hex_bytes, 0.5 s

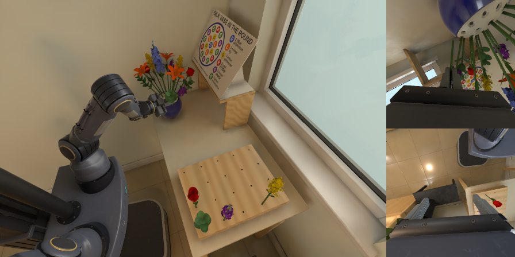R -156 398 -112, 0 100 0, -20 0 98, 110. L -149 653 730, 71 31 63, -42 -53 73, 5. Base. Camera 806, -4 77 63, 100 6 0

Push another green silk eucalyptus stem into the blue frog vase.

80080080080080080000085D8F283873D86A7D8FFF800800800
